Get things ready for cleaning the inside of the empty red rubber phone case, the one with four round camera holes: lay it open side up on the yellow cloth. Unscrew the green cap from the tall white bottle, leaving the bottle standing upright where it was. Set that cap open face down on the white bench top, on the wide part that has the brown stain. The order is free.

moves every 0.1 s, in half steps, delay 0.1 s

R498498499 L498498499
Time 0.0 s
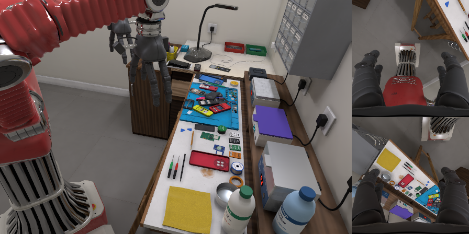C536 R487581389499600500448499585126t518426647i518574647m482574647r482426647e425540338 L450591479501600500554500416126t518574647i518426647m482426647r482574647e395568526

R508508502500504500500t500504500i500496500m500496500r500504500e511506497 L498496499
R521526506500508500500t500507500i500493500m500493500r500507500e528518495
R540550513500516500500t500510500i500490500m500490500r500510500e544526498
R555570519500522500500t500510500i500490500m500490500r500510500e560534502
R562580523500526500500t500509500i500491500m500491500r500509500e559528512
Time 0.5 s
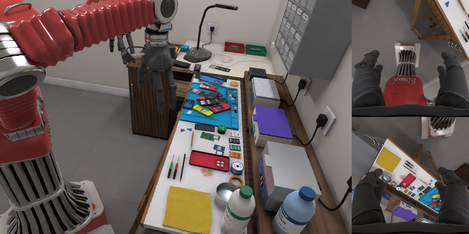C536 R493589391499600500455499589114t518435647i518565647m482565647r482435647e430544338 L450591479501600500554500416126t518574647i518426647m482426647r482574647e395568526

R565586522500526500500i500496500m500496500r500504500
R564586524501526498500t500501500i500500499m500500499r500500499e556526524
R566588524501526498500t500503501i500486501m500486501r500514501e560534523
R566588522502528499500t500496500i500499500m500499500r500501500e558532530
R568586525501528498500t500500499e553526541
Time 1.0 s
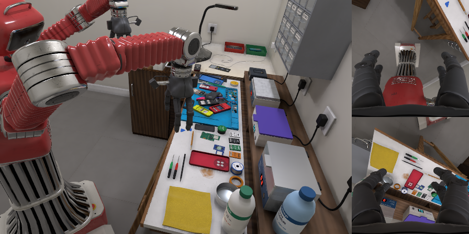C536 R511612397499600500477500597095t518442647i518554647m482554647r482446647e446551343 L450591479501600500554500416126t518574647i518426647m482426647r482574647e395568526

R565582526501526498500t500500499i500505499m500505499r500495499
R568584525501526498500
R566584522501524498500e557548541
R568584525501524498500e558556545
R569584527502526499500e554556552
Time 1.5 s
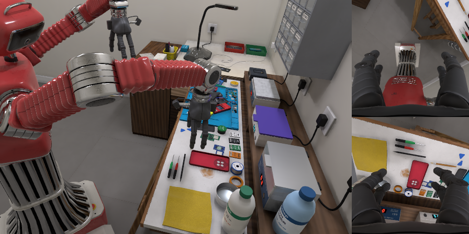C536 R529636404498600500501500600099t518442647i518557647m482557647r482443647e461560356 L450590479501600500554500416126t518574647i518426647m482426647r482574647e395568526

R567580529501526498500e550562553
R558568524501524498500e541560547
R548552515501520498500
R530530510501514496500
R511508505
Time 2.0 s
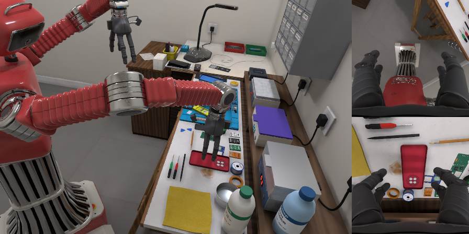C536 R544655409498600500522500598099t518442647i518557647m482557647r482443647e474575370 L450591479501600500554500416126t518574647i518426647m482426647r482574647e395568526

hold
hold
hold
hold
hold
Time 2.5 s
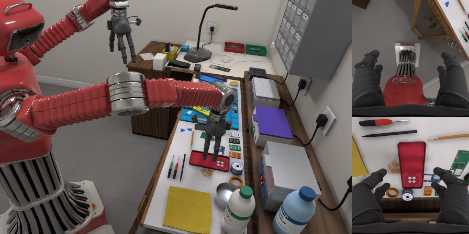C536 R545655410500600501523499597099t518442647i518557647m482557647r482443647e474576371 L450591479501600500554500416126t518574647i518426647m482426647r482574647e395568526

R499494498
hold
R498494499
hold
R498496499
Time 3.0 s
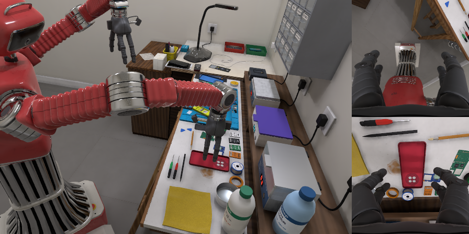C536 R545655410500600501523499597099t518442647i518557647m482557647r482443647e474576371 L450591479501600500554500416126t518574647i518426647m482426647r482574647e395568526

R498500499
R499518502
R500542506
R500562506
R501570504t500505500i500498500m500498500r500502500
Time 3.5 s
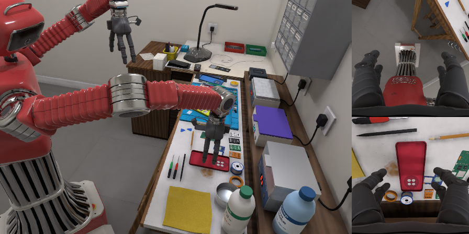C536 R545661411500600501523499597099t518442647i518557647m482557647r482443647e475578372 L450591479501600500554500416126t518574647i518426647m482426647r482574647e395568526

R499558502t500508500i500495500m500495500r500505500
R498542499t500511500i500492500m500492500r500508500
R498520499t500510500i500490500m500490500r500510500
Ri500489500m500489500r500511500
Rt500504500i500494500m500494500r500505500
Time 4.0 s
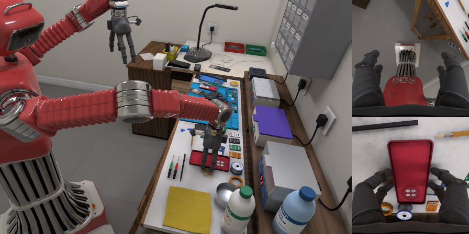C536 R545672411500600501523499597080t518454647i518550646m482549646r482450646e477583374 L450590479501600500554500416126t518574647i518426647m482426647r482574647e395568526

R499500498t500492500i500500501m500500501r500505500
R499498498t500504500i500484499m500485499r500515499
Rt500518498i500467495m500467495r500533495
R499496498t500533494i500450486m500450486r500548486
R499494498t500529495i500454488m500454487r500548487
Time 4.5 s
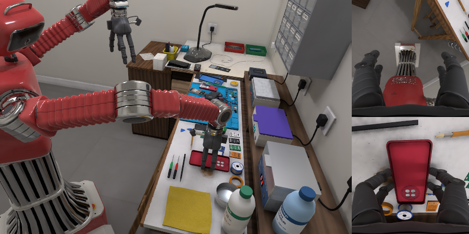C536 R545672411500600501523499597075t518454647i518545646m482545646r482454646e477583373 L450591479501600500554500416126t518574647i518426647m482426647r482574647e395568526

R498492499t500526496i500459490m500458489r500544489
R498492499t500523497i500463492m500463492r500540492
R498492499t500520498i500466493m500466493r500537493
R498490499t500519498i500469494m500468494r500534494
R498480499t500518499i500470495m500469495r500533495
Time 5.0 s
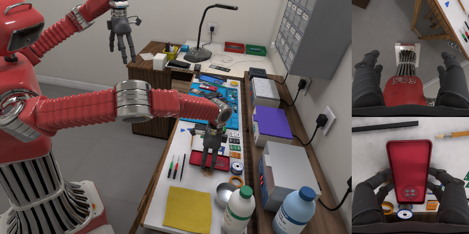C536 R545672411500600501523499597074t518454647i518544646m482544646r482454646e477583373 L450591479501600500554500416126t518574647i518426647m482426647r482574647e395568526

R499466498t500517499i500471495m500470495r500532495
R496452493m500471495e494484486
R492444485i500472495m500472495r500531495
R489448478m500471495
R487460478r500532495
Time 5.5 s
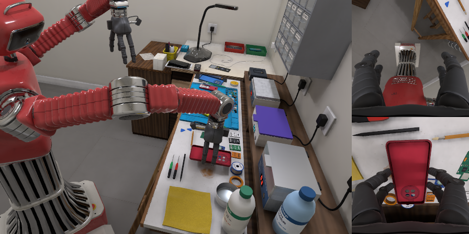C536 R544661409500600501523499597075t518453647i518544646m482544646r482454646e476579370 L450590479501600500554500416126t518574647i518426647m482426647r482574647e395568526

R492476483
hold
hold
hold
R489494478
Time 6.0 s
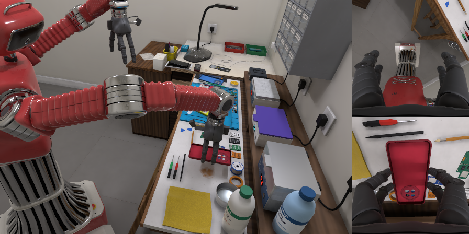C536 R543658406500600501523499597075t518453647i518544646m482544646r482454646e474576367 L450591479501600500554500416126t518574647i518426647m482426647r482574647e395568526

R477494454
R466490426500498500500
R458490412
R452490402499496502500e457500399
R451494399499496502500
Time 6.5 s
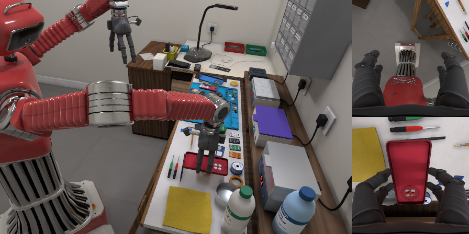C536 R536657390500600501522499598075t518453647i518544646m482544646r482454646e468573353 L450590479500600500554500416126t518574647i518426647m482426647r482574647e395568526

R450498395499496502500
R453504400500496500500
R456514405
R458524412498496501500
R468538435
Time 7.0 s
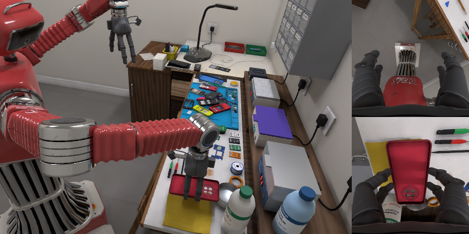C536 R524659364500600502519498598075t518453647i518544646m482544646r482454646e454579327 L450590479500600500554500416126t518574647i518426647m482426647r482574647e395568526

R480552461t500515499i500476497m500475497r500527497e486544469
R489550480t500506500i500490500m500489500r500512500e496534484
R496538493500500500500t500499500i500500501m500500501r500500501e505520497
R499516498i500501500m500501500r500499500
Rt500499500
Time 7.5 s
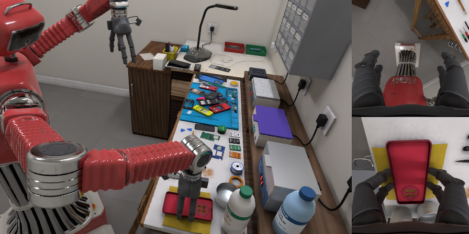C536 R520671357500600501517499598078t518452647i518546647m482546647r482452647e450588319 L450591479501600500554500416126t518574647i518426647m482426647r482574647e395568526

Ri500500499m500500499r500500499
Rt500498500i500502500m500502500r500498500
R500478500t500494500i500507500m500507500r500495500
R500454500t500491500i500511500m500511500r500491500
R502426499t500490500i500512500m500512500r500490500
R507406496
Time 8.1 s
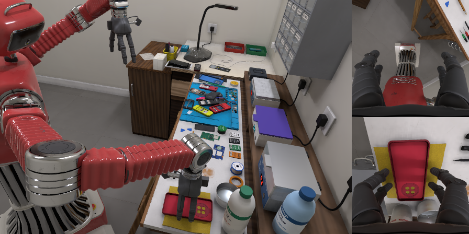C536 R520667357500600501517499598090t518446647i518552647m482552647r482447647e450587319 L450591479501600500554500416126t518574647i518426647m482426647r482574647e395568526

R517390492
R521386491t500505500i500499500m500499500r500501500
R526386488t500513500i500495500m500495500r500506500
R533388486t500514500i500491500m500492500r500509500
R548398478t500509500i500489500m500490500r500511500
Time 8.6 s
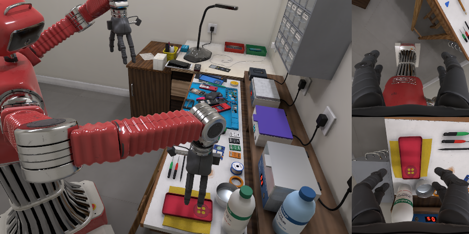C536 R525640355500600501517499598097t518445647i518558647m482559647r482442647e449575323 L450591479501600500554500416126t518574647i518426647m482426647r482574647e395568526

R564412470499502498500i500488500m500489500r500512500
R575438467499502496500t500501500i500488500m500489500r500512500
R575462467499500496500t500502500i500488500m500489500r500512500
R573476468497500495500t500505500i500488500m500488500r500512500
R561486473497500495500t500507500i500490500m500488500r500505500
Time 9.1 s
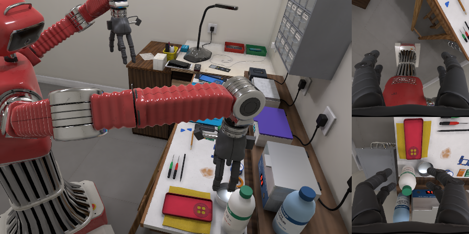C536 R542621348501600501518499598071t518454647i518542647m482543647r482459647e459569340 L450591479501600500554500416126t518574647i518426647m482426647r482574647e395568526

R550490478t500508500i500495500m500495500r500505500
R527494485499500496500t500509500i500496500m500495500r500504500
R510496494t500505500i500498500
Rt500505500
Rt500504499i500493499m500493499r500507499
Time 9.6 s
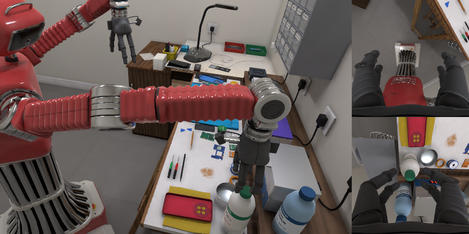C536 R552620344504600500517499598051t518465647i518532647m482533647r482467647e469575353 L450591479501600500554500416126t518574647i518426647m482426647r482574647e395568526

R501500498t500502500i500499500m500499500r500501500
R505512495t500501500i500501500
R510524492
R517536492i500502500m500502500r500498500
R517542492t500502500i500498500m500498500r500502500
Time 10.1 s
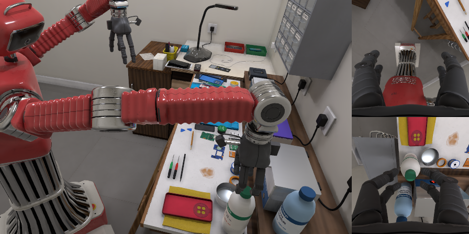C536 R553622343504600500518500598046t518468647i518531647m482530647r482470647e470577354 L450590479501600500554500416126t518574647i518426647m482426647r482574647e395568526

R512536495t500505500i500494500m500494500r500506500
R505524497t500509500i500491500m500490500r500509500
R501510498t500511500i500489500m500488500r500511500
R501502498t500511500i500488500m500488500r500512500
Rt500511500i500489500m500492500r500511500
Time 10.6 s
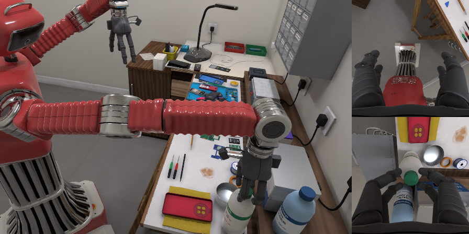C536 R556631342504600500518500598030t518477647i518524647m482523647r482477647e473582355 L450590479501600500554500416126t518574647i518426647m482426647r482574647e395568526

Rt500506500i500495500m500494500r500505500 L499500496501502498500
Ri500499500m500498500 L503512482498512483500e485494519
Rt500506497i500490496m500489496r500509496 L507528469497522466500e467486537
Rt500512494i500481491m500481491r500517492 L507538460496530455500e463492546
Rt500511495i500482492m500482492r500516493 L508544455495534451500e472514548
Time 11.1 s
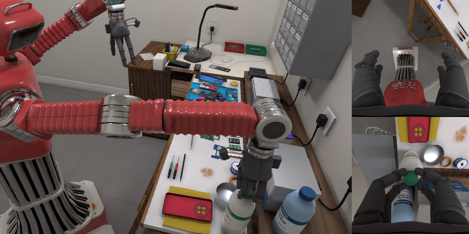C536 R557631342504600500518500598014t518486647i518516647m482515647r482486646e473582355 L451594476512599499547493412126t518574647i518426647m482426647r482574647e392567530

Rt500509496i500486494m500487494r500512495 L511546451495536449500e489542549
R498492501m500487494r500512495 L511546453495536449500e498558545
R494480500t499509496 L511544453495536451500
R487466503t499511495i500484493m500484493r500515494 L511546453493536448500
R475460510t499513494i500481491m500482491r500517492 L509540459494534453500
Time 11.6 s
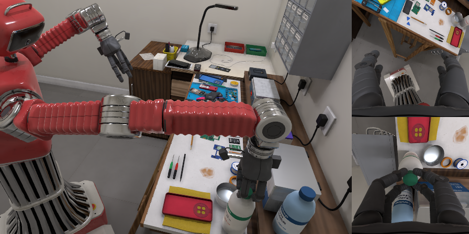C536 R556630342504600500518500598009t519488646i518513645m482512645r482489645e473582355 L456606463552584485509477403126t518574647i518426647m482426647r482574647e389577541

R463464515t499514493i500479490m500480490r500519491 L508536463496528462500
R453470518e450456439 L510534465496526464500t500498500i500503500m500503500r500497500
R443480526 L510536465496526462500t500494500i500506500m500506500r500494500
R435490534m500480490 L509534467496528462500t500491500i500509500m500509500r500491500
R432494545 L512536464497530460500t500489500i500510500m500510500r500490500
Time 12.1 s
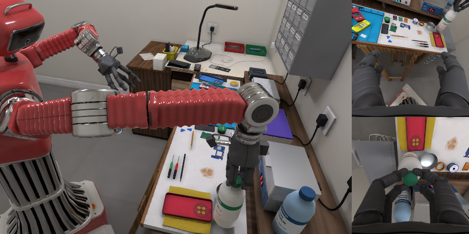C536 R547623347504600499518500598007t519488645i518512645m482511645r482489645e462571342 L461616453572559465474476406126t518572647i518429647m482429647r482571647e389592548

R430496558r500519490 L517540461496532455500t500496501i500505501m500505501r500495501
R430494572 L520542458495534451500t500488503i500520503m500520503r500480503
R434492581 L521542454493536448500t500503500i500501500m500501500r500499500
R439492585e483482495 L528540450494532455500t500501499i500500499m500500499r500500499e500634477
R441494585 L541542441497522466500t500502498e514636450
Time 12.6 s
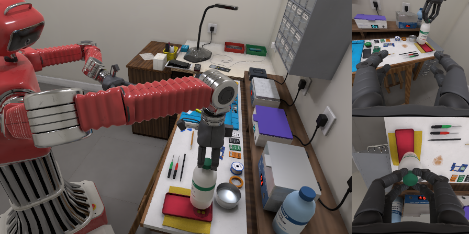C536 R529624363505600499518500598007t519488645i518512645m482511645r482490645e450565332 L466626441576527441441490420096t518558649i518446649m482446649r482554649e388618550

R442494584 L556544430497512481500t500492500i500511500m500511500r500489500e528626423
R445494580 L566542425498504491500t500480501i500530499m500530499r500470499e534610399
R444492584 L576538421t500500499i500498499m500498499r500502499e538582392
R445494580 L577532424e539552395
R450496567 L570526432i500481499m500481499e534530408
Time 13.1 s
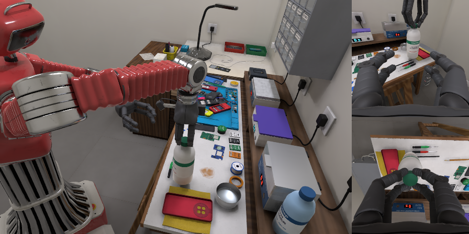C536 R515623386505600499518500598007t519488645i518512645m482511645r482490645e448559335 L481637422572513432431500428074t518549648i518459648m482459648r482541648e396647530

R460496555 L557520445e528514427
R473494536 L537512464e519504453
R487494517 L517504484e508500477
Le502500494
hold
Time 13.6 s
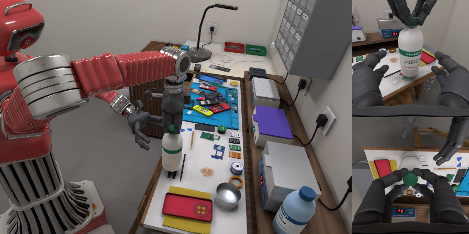C536 R506624398504600499518500598007t519488645i518512645m482511645r482490645e447555339 L494643410572513432431499427103t518559646i518441647m482441647r482559646e402651514

hold
hold
hold
L496494499
L496494499
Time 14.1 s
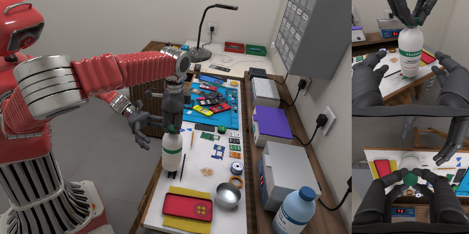C536 R506624398504600500518500598007t519489645i518512645m482511645r482490645e447555339 L494643410572513432432499427103t518559646i518441647m482440647r482559646e402651514

hold
L498494499
hold
L501496498t500499500i500501500m500501500r500499500
L512500487
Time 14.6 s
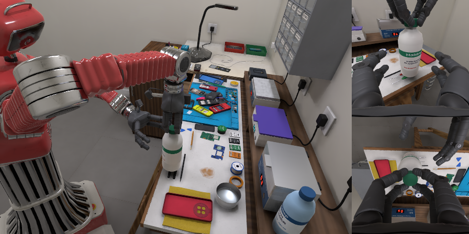C536 R506624398504600500518500598007t519489645i518512645m482511645r482490645e447555339 L494642410572513432432499427103t518559646i518440647m482440647r482559646e402651514

L526504472
L540506461i500501500m500501500r500499500
L542504460t500499500r500498500
L539502463t500495500i500504500m500504500r500495500
L528502473t500492500i500508500m500508500r500492500
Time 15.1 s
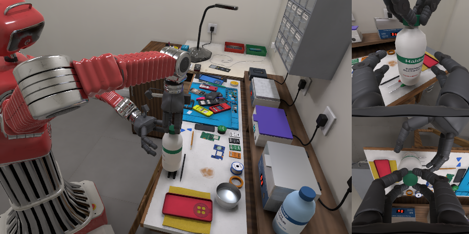C536 R506624398504600500518500598007t519489645i518512645m482511645r482490645e447555339 L502644403572513432431499427101t518558646i518442647m482442647r482558646e406648505

L514500485t500490500i500510500m500510500r500489500
L504498495t500491500i500511500m500511500r500488500
Li500512500m500512500r500488500
Lt500495500i500512500m500512500r500489500
Lt500495500i500505500m500505500r500495500
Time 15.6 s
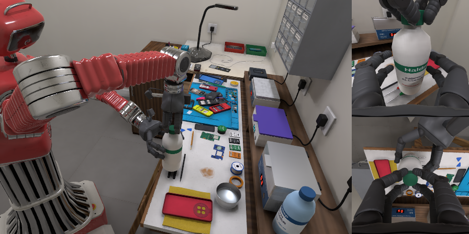C536 R506624398504600500518500598007t519489645i518512645m482511645r482490645e447555339 L506645400572513432432499427076t518546646i518454647m482454647r482544646e408646500

Lt500494500i500501500m500499500r500501500
Lt500504500i500501500m500501500r500499500
Lt500494500i500518498m500519498r500482498
Lt500481497i500536491m500537491r500465492
R498494499500498500500 Lt500469493i500547483m500547483r500452483
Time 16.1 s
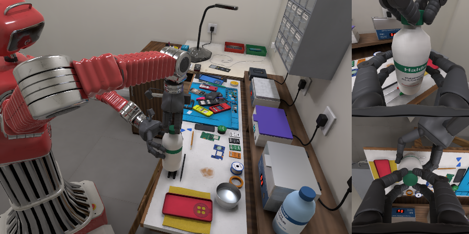C536 R506624398504600500518500598007t519488645i518512645m482511645r482490645e447555339 L506645400572513432432499427069t518544646i518460647m482459647r482542646e408646500

R498494499500482500500 Li500544483m500544484
R498494499500460500500 Lt500472494i500542485m500542486r500454485
R498492499500430500500 Lt500474495i500539487m500539488r500457487
R498492499501408498500 Lt500475495i500537488m500537489r500459488
R499494498501396498500i500478489m500486492r500517492 Lt500476496i500536489m500536490r500460489
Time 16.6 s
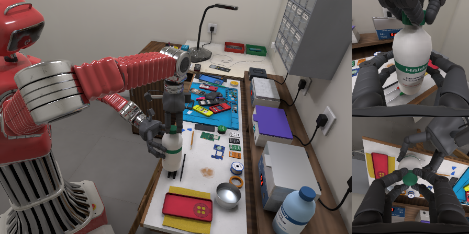C536 R506623398504600501489500599007t521489645i518513645m482507644r482491644e448558337 L506645400573513432432499427064t518543646i518462646m482461646r482541646e408646500

R499492498500392500500t497511495i500480490m500487492r500516492e515538481
R501492498500392500500t497510495i500481491m500487493r500515493 Lt500477496i500535490m500535490r500461489
R501492498500392500500t497510496i500482492m500487493r500513494 Lr500460489
R498490499501392498500m500488493
R498490499502394499500t497509495i500483492r500512494
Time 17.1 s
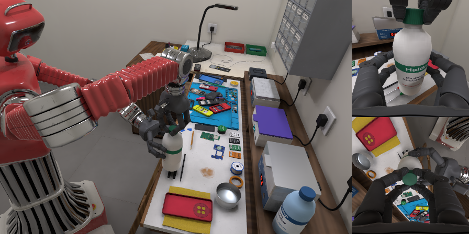C536 R506624399501600504413499549007t521489645i518513645m482507644r482492644e452566333 L506645400573514432432500427065t518543646i518462646m482461646r482542646e408646500

R500494500502396501500t497509496i500484493m500489494
R502494501500396500500r500511495e515520500
R500492500501394498500
R500492500502394499500
R498492499502392501500
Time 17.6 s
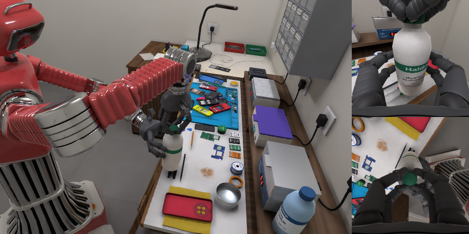C536 R506623399497600503410499457008t521489645i518513645m482507644r482492644e455571333 L506645400572514432432499427065t518543646i518462647m482461646r482542646e408645500

R499492502502396501500
R499492502502394501500
R498492501500394500500e512512508 Lt500478496r500461489
R498492501500394500500t498509496i500485494m500489494
R498494501502396501500
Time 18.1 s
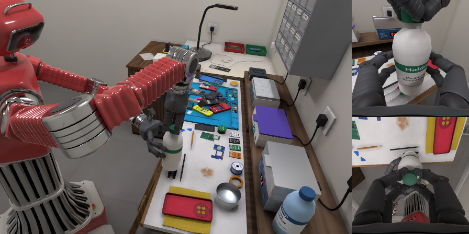C536 R505623398496600499485499401008t521489645i518513645m482507644r482492644e458573334 L506645400572514432432498427065t519543646i518462647m482461646r482542646e408645500

R498492501502406501500
R498492501500420500500 Lt500482498i500529493m500528494r500468493
R498494501500450500500 Lt500493500i500511499m500511499r500487499
L494496498t500501500i500500501m500500501r500500501
R498494499 Li500499500m500499500r500501500
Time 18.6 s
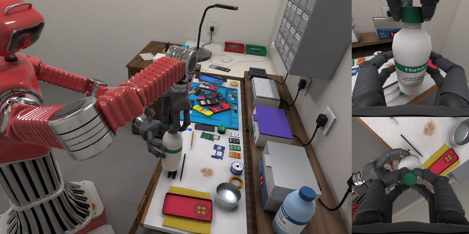C536 R505623398497600497556499417008t521489645i518513645m482507644r482492644e459575335 L506645400572513432432498427066t519543646i518461647m482461646r482542646e408646500

Lt500501500
Lt500501500r500500499
R499494498 L498496499t500503500i500499500m500498500r500502500
R507494483 L484494512t500506500i500493500m500492500r500506500
R520494466 L467490528t500509500i500487499m500488500r500510500
